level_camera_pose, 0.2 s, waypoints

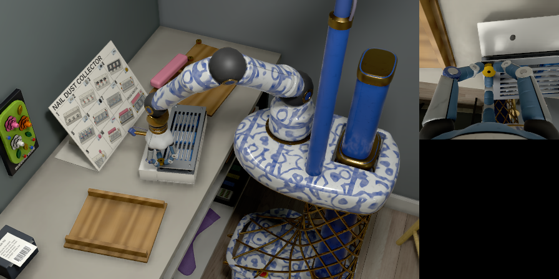R -178 1366 1266, -1 100 1, 67 1 74, 19, tips 0 -18 146, 16 8 145, -15 8 146. Base. Camera 1462, -1 71 71, 100 1 0
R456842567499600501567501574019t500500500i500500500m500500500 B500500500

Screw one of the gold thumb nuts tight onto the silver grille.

R456841567499600501568500573004t500512495i487493493m513493493
